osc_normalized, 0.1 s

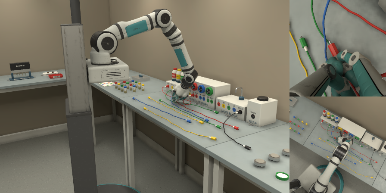R 564 266 24, -15 63 -77, 17 -75 -64, 20, tips 0 30 91, 10 -1 148, -4 -9 128, 7 -12 110, -8 -2 147. Base. Camera -125 -1477 578, 25 93 -27, 96 -27 -3

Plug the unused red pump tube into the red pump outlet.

[-0.003, 0.001, -0.014, 0.000, 0.000, 0.000, 0.69, 0.000, 0.000, 0.000, 0.000, 0.000, 0.000, 0.000, 0.000, 0.000, 0.000, 0.000, 0.000, 0.000, 0.000, 0.000, 0.000, 0.000, 0.000]
